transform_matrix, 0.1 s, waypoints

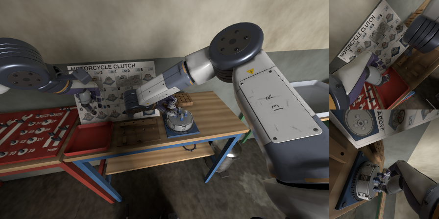R 536 -136 933, -21 -74 -64, 94 -34 9, 9, tips 15 29 125, 15 64 125, 7 44 74, -10 41 66, -21 40 59. L 497 177 1033, 0 0 -100, -97 26 0, 11, tips 15 -28 124, 15 -66 126, 7 -43 74, -10 -40 66, -22 -39 59. Base. Camera 132 -15 1307, 75 -13 -65, -18 -98 0
right matrix: 0.283 0.935 -0.213 0.536 0.579 -0.344 -0.739 -0.136 -0.765 0.085 -0.639 0.933; gripper: 0.009; thumb: 0.015 0.029 0.125; index: 0.015 0.064 0.125; middle: 0.007 0.044 0.074; ring: -0.010 0.041 0.066; little: -0.021 0.040 0.059
left matrix: -0.260 -0.966 0.002 0.497 -0.966 0.260 0.000 0.177 -0.001 -0.002 -1.000 1.033; gripper: 0.011; thumb: 0.015 -0.028 0.124; index: 0.015 -0.066 0.126; middle: 0.007 -0.043 0.074; ring: -0.010 -0.040 0.066; little: -0.022 -0.039 0.059
base: 0.000 0.000 0.000

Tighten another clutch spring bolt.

right matrix: 0.019 0.994 0.104 0.535 0.644 0.067 -0.762 -0.136 -0.765 0.082 -0.639 0.933; thumb: 0.016 0.029 0.124; index: 0.015 0.064 0.126; middle: 0.006 0.043 0.073; ring: -0.010 0.041 0.065; little: -0.022 0.040 0.059
left matrix: -0.260 -0.966 0.002 0.498 -0.966 0.260 0.001 0.177 -0.001 -0.002 -1.000 1.033; gripper: 0.012; thumb: 0.015 -0.027 0.125; middle: 0.007 -0.043 0.073; ring: -0.010 -0.040 0.065; little: -0.021 -0.039 0.060
